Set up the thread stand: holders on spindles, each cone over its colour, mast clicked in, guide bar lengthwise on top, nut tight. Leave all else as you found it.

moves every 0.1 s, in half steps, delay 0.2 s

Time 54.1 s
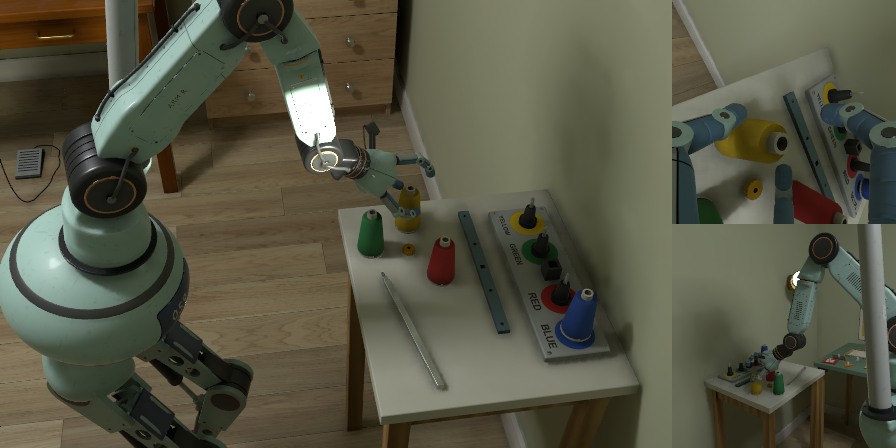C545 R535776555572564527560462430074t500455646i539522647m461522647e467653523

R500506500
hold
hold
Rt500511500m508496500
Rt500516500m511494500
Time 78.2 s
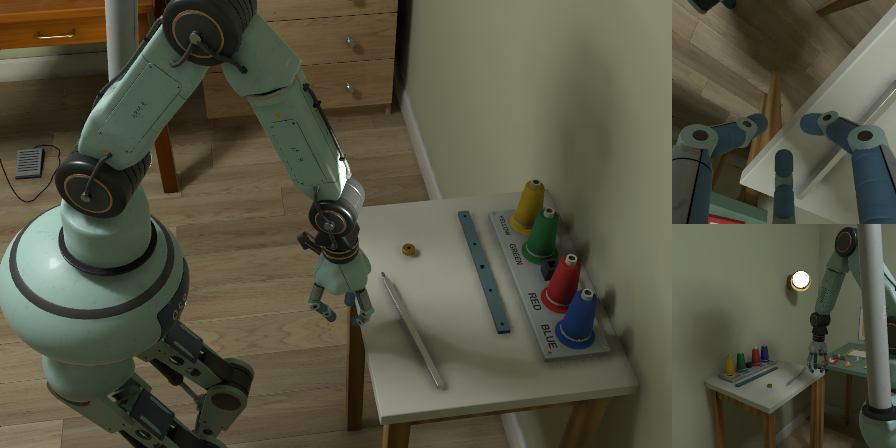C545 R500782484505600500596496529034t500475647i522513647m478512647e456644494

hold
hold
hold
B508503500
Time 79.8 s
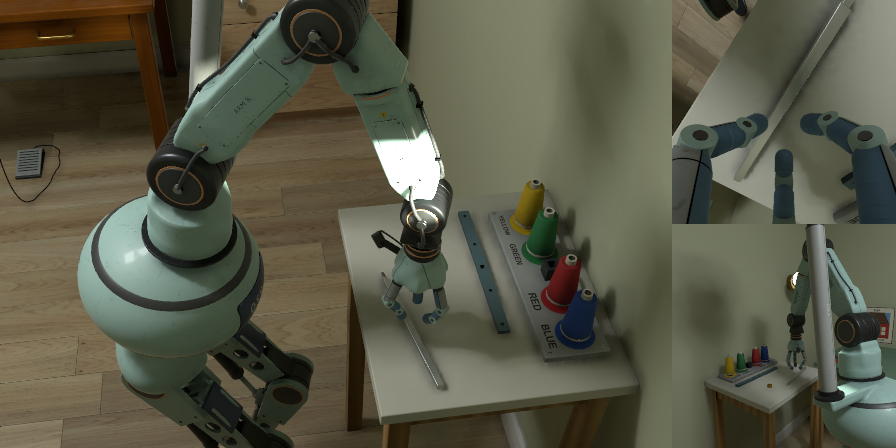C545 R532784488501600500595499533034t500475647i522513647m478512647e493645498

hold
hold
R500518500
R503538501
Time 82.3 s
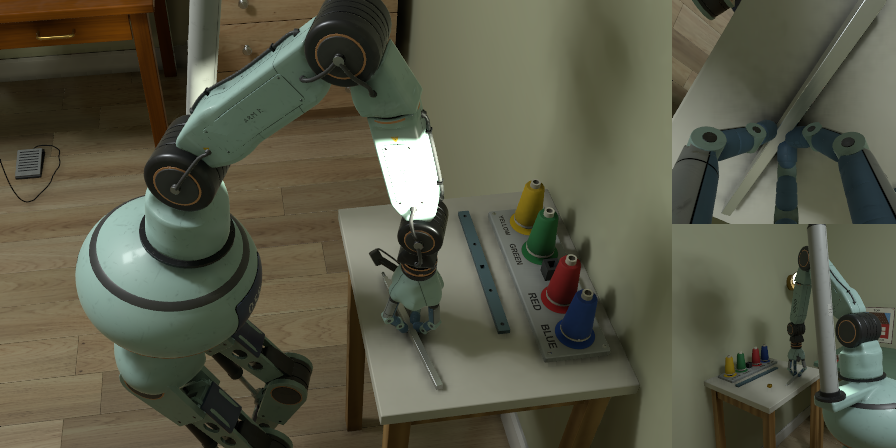C545 R532796489500600500595500533006t500485644i505507642m494507642e501653496

Ri481484482m514482486
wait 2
R518478504499512485500i481483481m513481486
R533452507497526470500
R541436510498532462500t501524486m513481487
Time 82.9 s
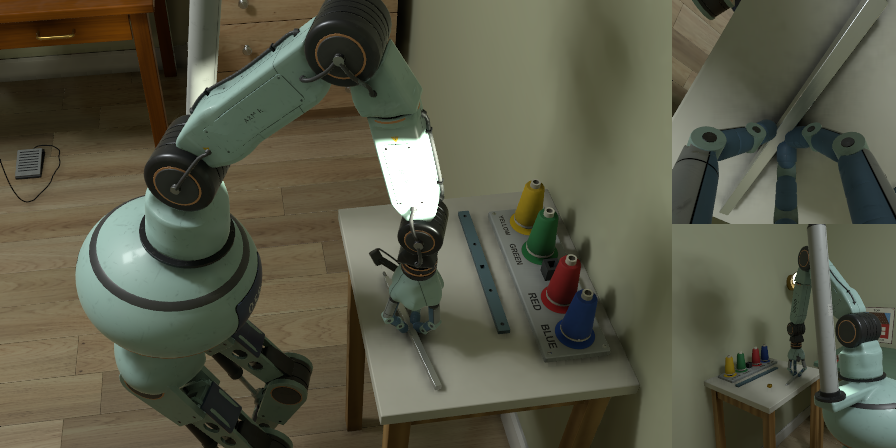C545 R532796489500600500595500533006t500485644i505507642m494506642e501653496

R549430508499534460500m521486482
R553430506502534461500t500524487i482486484
R554432507506532460500
R551432511511532460500i481485483
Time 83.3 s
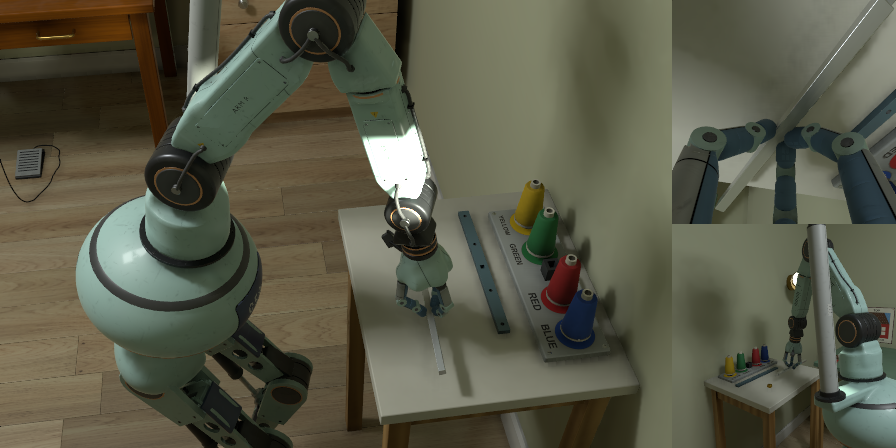C545 R542784490525597495596476512006t500484645i505506642m494506643e491644500

R545432512515530460500t500523487i481485483
R538434511519528460500t500522487i482485484m520485483
R535436511521528459500i482486485m519486484
R534438513522528461500t500521488i483486485
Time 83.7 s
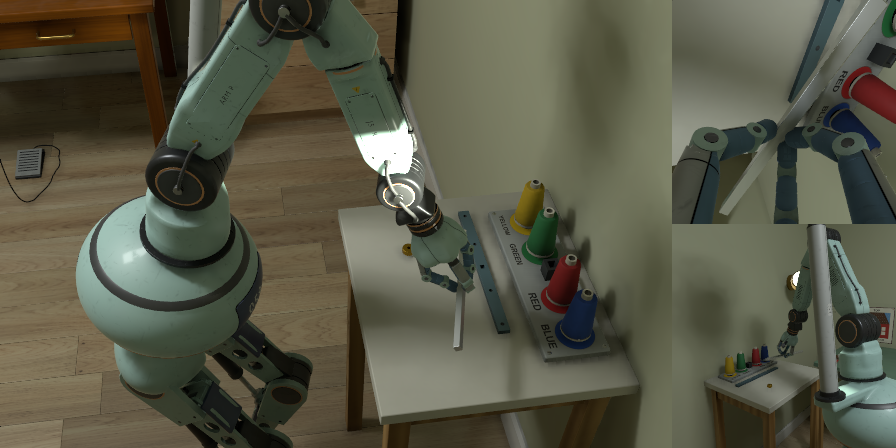C545 R553769492550586493585449487006t500485645i505507642m494507643e482638503

R534444516526526464500m518486484
R537452519530522463500
R544460519533520464500i483486486m518486485
R549470524535518468500
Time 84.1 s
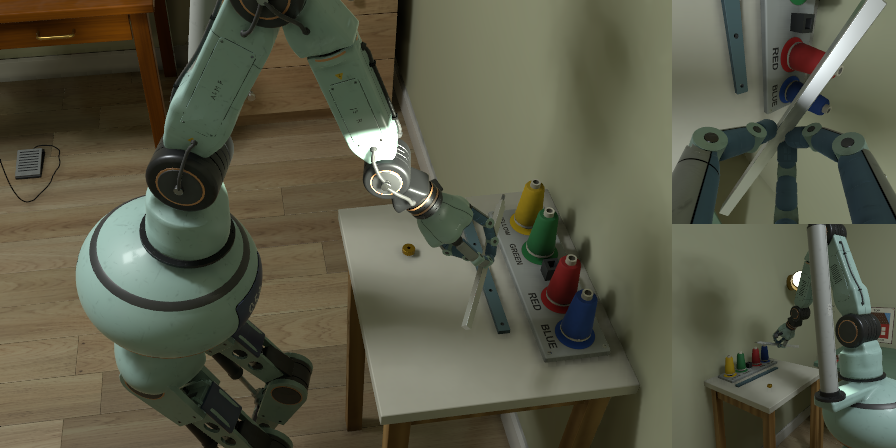C545 R561755494571570493563432461006t500485645i505507642m494507643e476635504

R554480528539516470500t500520489
R557490531542512473500
R555496532544510472500
R549500533545508474500i484487486
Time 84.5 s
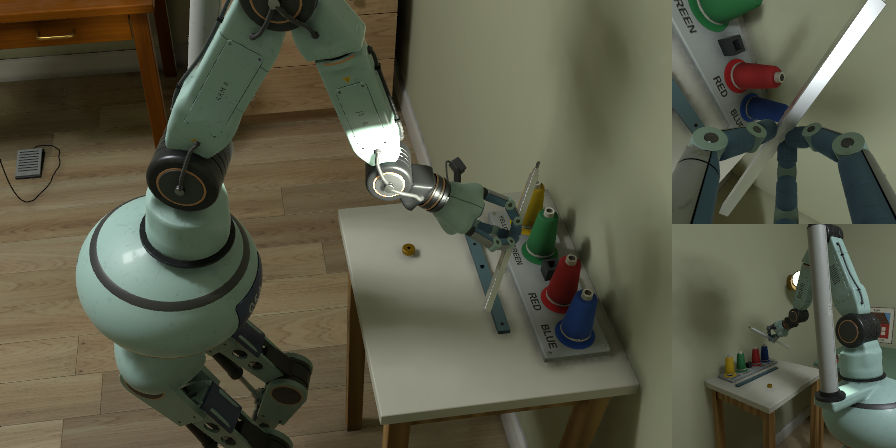C545 R572747500586552498539434436006t500485645i505507642m494507643e481637504

R546502535546506475500m517487485
R543502534546504475500
R539506531546502475500
R538510529546500475500
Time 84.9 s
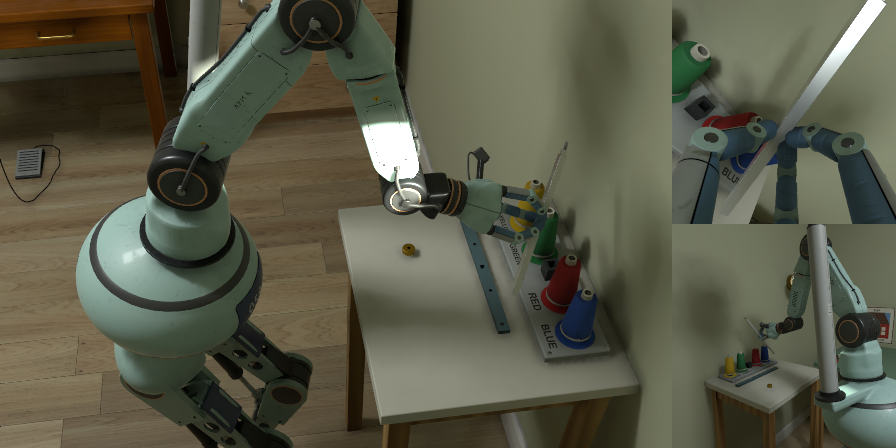C545 R584746507594533507523453414006t500485645i505507642m494507643e493645504

R540516528547498477500
R539524527544496481500
R536528521541496483500
R523518513526498489500
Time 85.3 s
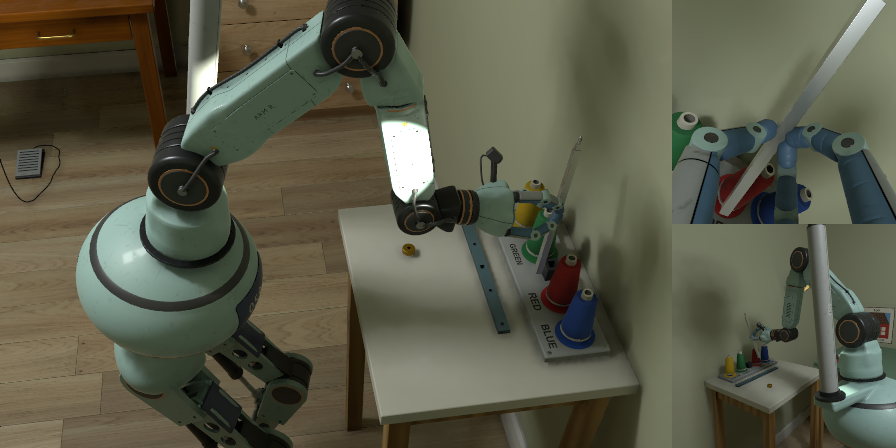C545 R593748514598513514516482403006t500485645i505507642m494507643e507657505

hold
hold
hold
R499506498498498496500
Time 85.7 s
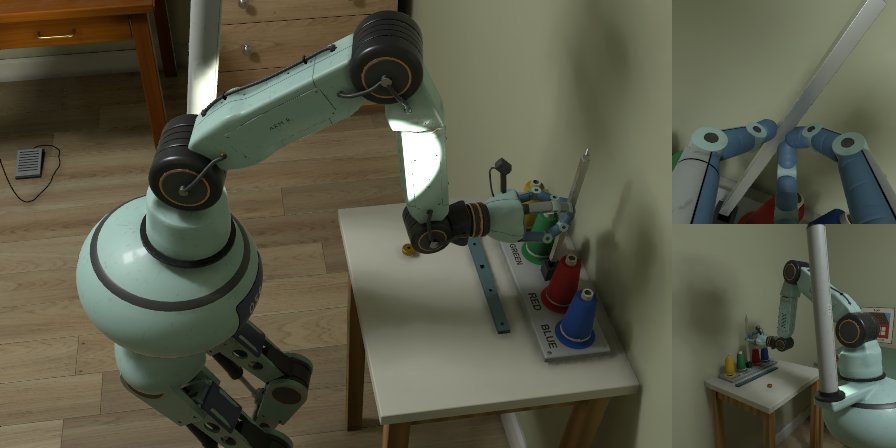C545 R598751517598501517517500402006t500485645i505507642m494507643e515667505

R496514497497498495500
R496516497498498496500
R499514498
R500518500
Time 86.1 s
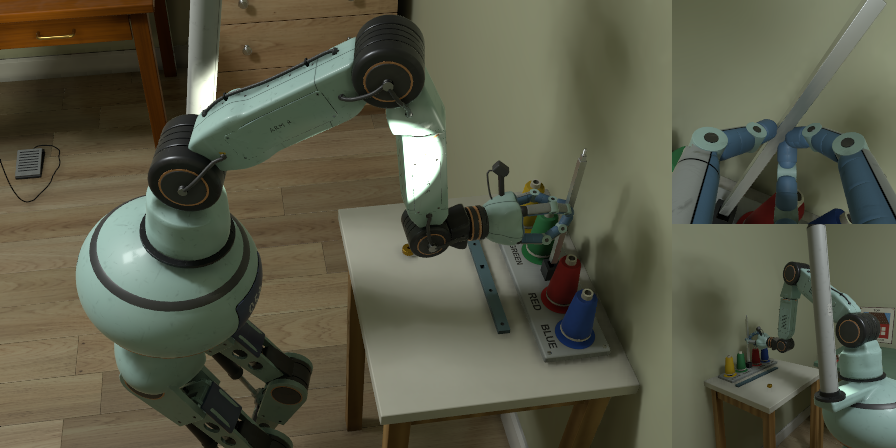C545 R597753517598500518518498402006t500485645i505507642m494507643e516669504

R500522500
R500526500
R500526500
R500514500
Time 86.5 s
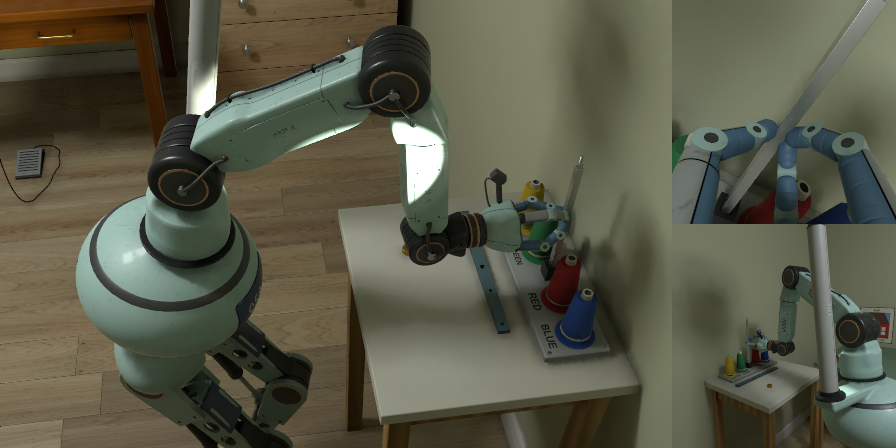C545 R597756517598499519519498402006t500485645i505507642m494507643e518672504

hold
R498500501
hold
Rt500521488i482486485m519486484
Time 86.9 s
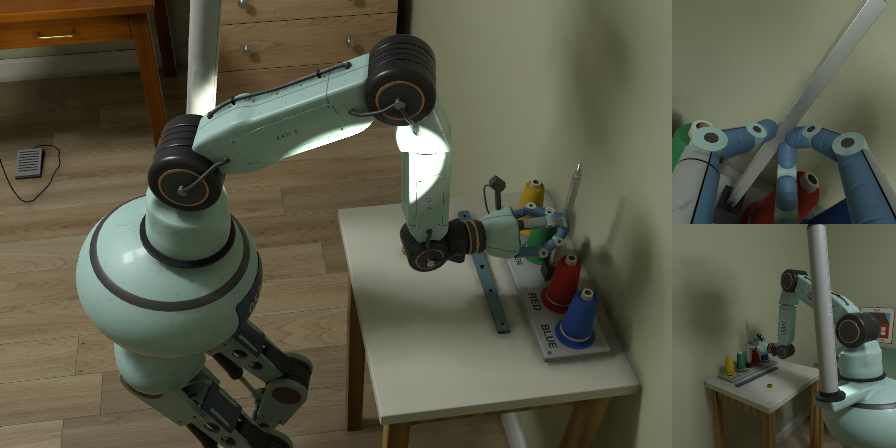C545 R597760517598499519519498402006t500485645i505507642m494507643e520675504

R500502500t500522487i481485483m520485482
R502504499t500523487
R502504499
R500504500
R498508501
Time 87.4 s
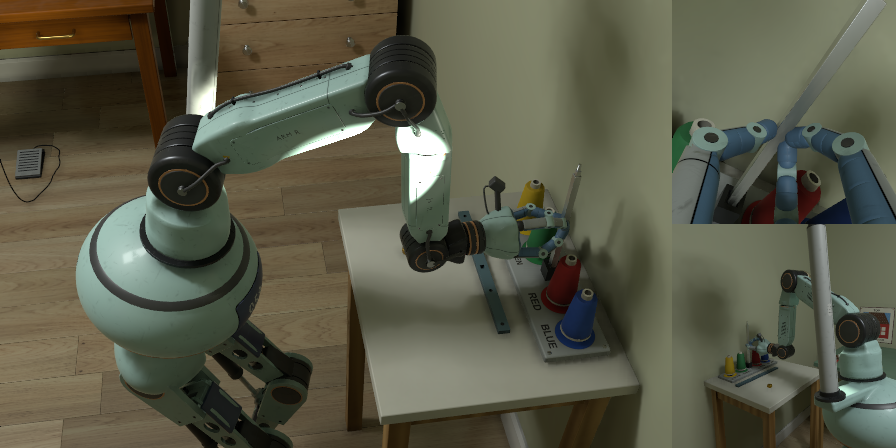C545 R597760517598499519519498402006t500485645i505507642m494507643e520676504

R500512500
R500518500498500501500
R500522500
R500524500
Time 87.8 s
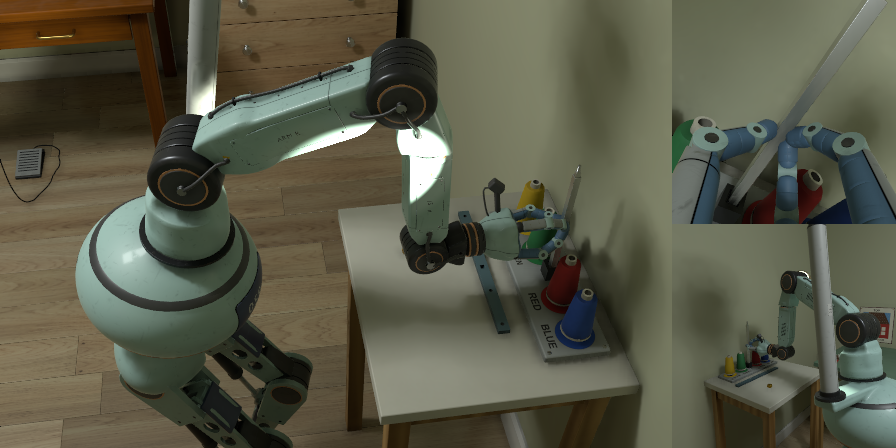C545 R597761517598498519519498402006t500485645i506507642m495507642e521677504

R500524500t500523486
R499522498
hold
Ri478485481
